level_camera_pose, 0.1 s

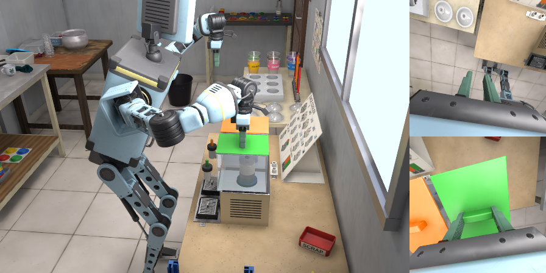R 118 760 1291, 0 100 0, -13 0 -99, 59. L 40 690 1945, 0 100 0, -13 0 -99, 25. Base. Camera 1109, -2 50 87, 100 3 0
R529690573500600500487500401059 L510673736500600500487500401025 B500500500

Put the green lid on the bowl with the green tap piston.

R529690573500600500487500401049
